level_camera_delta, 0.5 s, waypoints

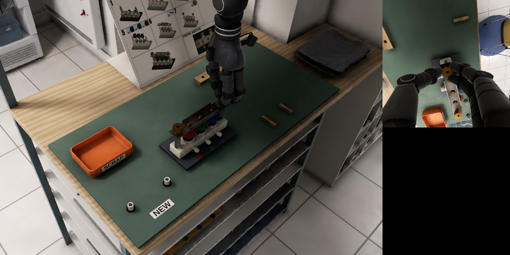R 104 657 751, 3 100 -4, 44 -5 -90, 11, tips 0 -18 176, 15 16 178, -15 15 177. Base. Camera 785, 3 72 69, 100 -4 0

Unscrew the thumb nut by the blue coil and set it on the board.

R498499498499384500489t500518492i500487495m500487495 B500500500
